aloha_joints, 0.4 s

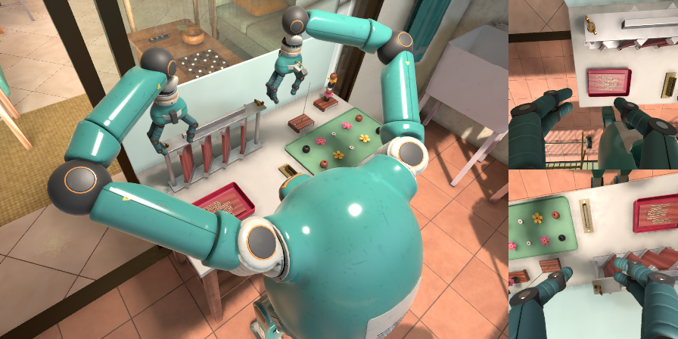R joints 126 64 -82 96 119 -98 -29, 445 -156 1164, 0 0 -100, 2 100 0, 59, tips 0 -39 145, 12 37 147, -12 38 147. L joints 127 78 -86 104 -60 99 -38, 416 235 1162, 0 0 -100, -3 -100 0, 60, tips 0 39 145, 12 -38 147, -12 -38 147. Torso joints 465. Base. Camera -167 390 1746, 52 -38 -77, -54 -84 5
[2.222, 1.368, -1.496, 1.821, -1.046, 1.722, -0.655, 0.47, 0.000, 0.039, 0.145, 0.012, -0.038, 0.147, -0.012, -0.038, 0.147, 2.191, 1.121, -1.426, 1.669, 2.073, -1.718, -0.507, 0.47, 0.000, -0.039, 0.145, 0.012, 0.037, 0.147, -0.012, 0.038, 0.147, 0.465, 0.000, 0.000, 0.000]

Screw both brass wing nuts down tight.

done
